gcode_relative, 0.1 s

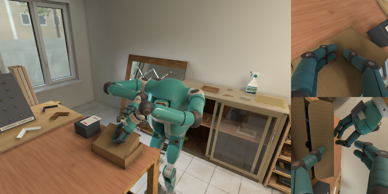R 545 26 148, 93 25 -27, 26 9 96, 64, tips 0 -41 145, 12 41 147, -12 41 147. L 651 46 111, 37 -54 -75, -57 -77 27, 14, tips 0 16 146, 12 -15 147, -12 -16 147. Base. Camera 1150 588 637, -75 -54 -38, -59 81 2

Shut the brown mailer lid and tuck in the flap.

T1 G91 G1 X3.0 Y0.0 Z-3.0 A0.6 B-0.4 C0.0 S65.9
T2 G91 G1 X-0.5 Y-0.3 Z0.2 A0.0 B0.0 C0.0 S15.1
